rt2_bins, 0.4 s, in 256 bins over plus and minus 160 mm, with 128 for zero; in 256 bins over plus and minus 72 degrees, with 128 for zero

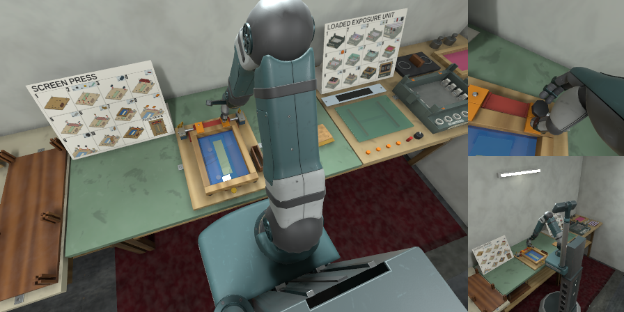R 577 -25 71, -2 20 -98, 93 -36 -9, 38, tips 15 20 124, 24 73 125, 7 73 125. Base. Camera 3 149 766, 47 -18 -87, -35 -94 0

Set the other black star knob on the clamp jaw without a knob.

0 128 127 132 128 128 128 148 128 127 128 128 129 128 128 129 128 128 128 128
